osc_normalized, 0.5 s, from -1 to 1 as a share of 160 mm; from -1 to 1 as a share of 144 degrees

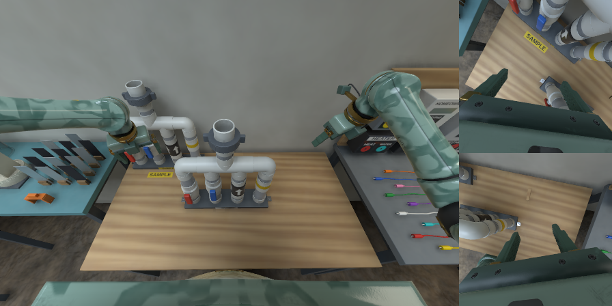R 498 -316 1071, 25 14 -96, 43 -90 -2, 66. L 492 315 999, 16 7 -98, 41 -91 0, 107. Base. Head 0 50. Camera 117 0 1456, 64 0 -77, 0 -100 0

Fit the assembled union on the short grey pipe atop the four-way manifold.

done
